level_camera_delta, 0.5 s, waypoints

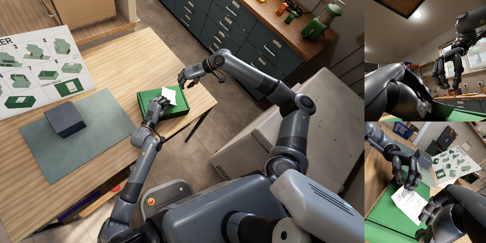R 160 702 522, -11 99 -1, -98 -11 -14, 14, tips 17 32 124, 25 62 124, 6 62 125, -14 63 121. L 72 737 431, 58 42 70, 16 78 -61, 0, tips 16 -42 123, 24 -55 124, 6 -55 123, -13 -53 120. Base. Camera 1645, 18 89 41, 98 -20 0

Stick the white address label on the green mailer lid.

R500500500500500500501t500500500i500501500m500500500r500500500 L503499498502497501500t501493498i500505498m500503499r500500500 B500500500
